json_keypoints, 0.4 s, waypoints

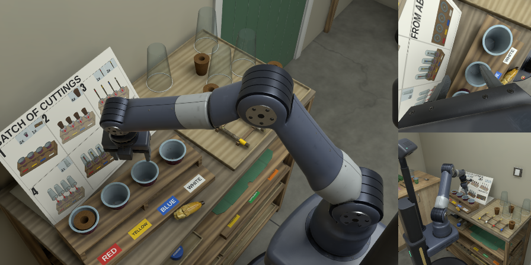R 555 256 141, 14 -15 -98, -73 -68 0, 73. Base. Camera -55 625 1139, 43 -44 -79, -71 -71 1
{"arm": {"points": [538.1, 274.0, 258.5, 588.6, 287.1, 140.9, 520.6, 224.1, 141.3]}, "base": [0.0, 0.0, 0.000]}

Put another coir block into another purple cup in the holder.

{"arm": {"points": [565.9, 139.4, 260.5, 618.2, 140.5, 143.0, 538.1, 94.1, 143.4]}, "base": [0.2, -0.1, 0.000]}
